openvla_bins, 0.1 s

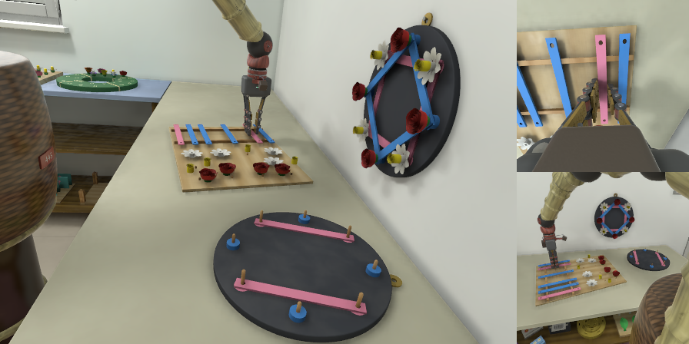R -21 -153 1129, -9 90 42, 95 -5 31, 17. Base. Camera 1161, 10 -90 -42

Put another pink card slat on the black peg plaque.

130 124 121 129 129 128 24 128 128 128
